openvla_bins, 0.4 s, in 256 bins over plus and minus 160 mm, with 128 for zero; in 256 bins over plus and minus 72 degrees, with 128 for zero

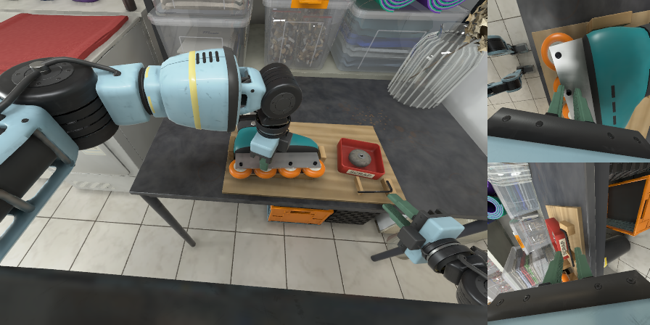R 366 101 469, -8 -53 85, 2 85 53, 23. L 59 -1 498, 0 58 81, 44 -73 52, 19. Base. Camera 1207, 0 -58 -81

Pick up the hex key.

128 128 128 128 128 128 54 128 128 128 128 77 57 43 128 128 128
